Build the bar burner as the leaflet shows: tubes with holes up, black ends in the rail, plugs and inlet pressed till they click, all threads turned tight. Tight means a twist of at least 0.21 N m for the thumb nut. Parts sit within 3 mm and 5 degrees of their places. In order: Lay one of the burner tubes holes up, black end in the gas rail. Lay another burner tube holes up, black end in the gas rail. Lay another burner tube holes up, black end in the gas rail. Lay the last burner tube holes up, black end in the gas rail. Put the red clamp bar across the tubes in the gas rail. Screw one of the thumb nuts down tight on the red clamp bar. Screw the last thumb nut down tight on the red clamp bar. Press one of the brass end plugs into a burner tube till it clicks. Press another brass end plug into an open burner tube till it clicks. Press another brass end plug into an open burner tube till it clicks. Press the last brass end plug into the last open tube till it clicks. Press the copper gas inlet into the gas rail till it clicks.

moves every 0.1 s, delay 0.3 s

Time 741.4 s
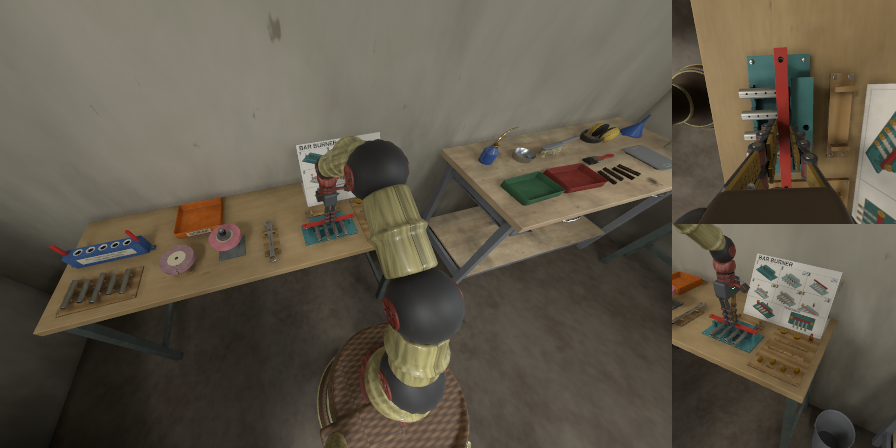C551 R493693413500600500471500596018e519562330

R501502499
hold
hold
hold
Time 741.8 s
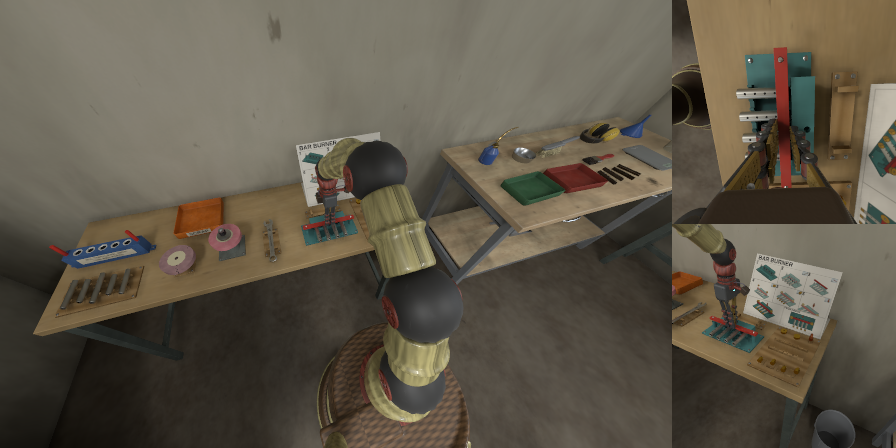C551 R493695413500600500471500596018e519563331

hold
hold
hold
hold
R501498499500500500510
R501498499500500500506
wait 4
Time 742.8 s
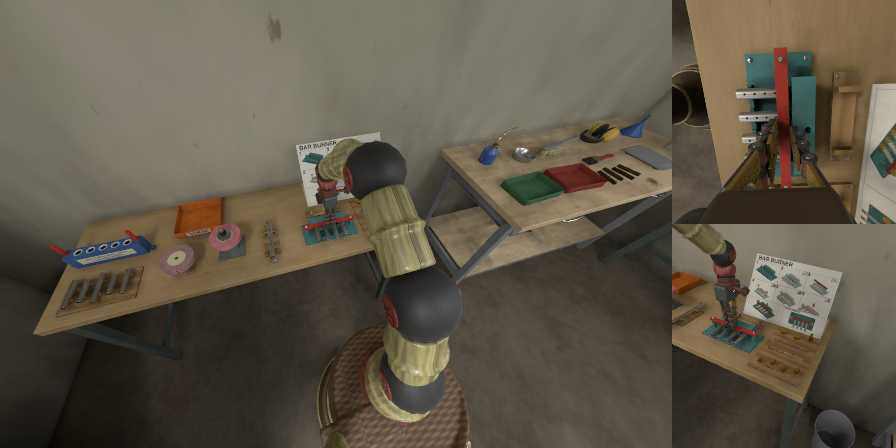C551 R493695413500600500471500596019e519563331

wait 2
R502494500
R504490503
R513490513
R523493524500500500515
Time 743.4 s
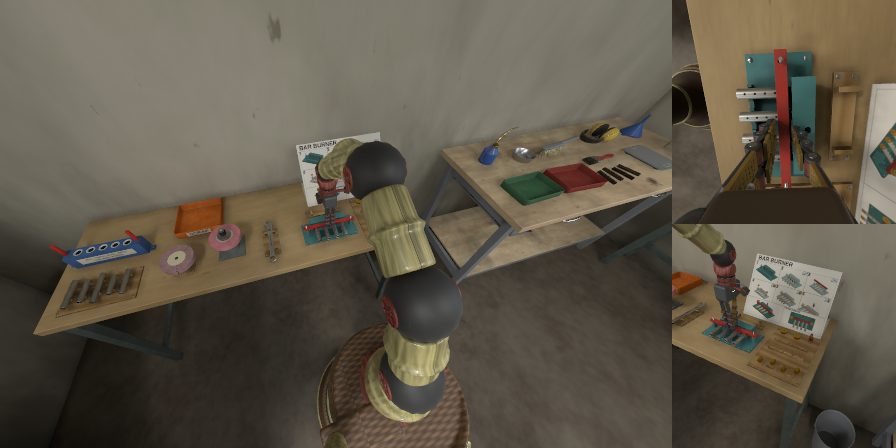C551 R493695413500600500471500596024e519563331

R534498535
R541501543500501500500
R544503545
R544502545
